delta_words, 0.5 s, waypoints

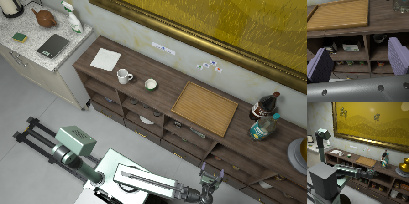R 333 1316 259, 37 22 90, 93 0 -38, 94. Base. Camera 1764, 0 89 47, 100 0 0

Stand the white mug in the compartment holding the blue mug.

R down 32 tipaway 1
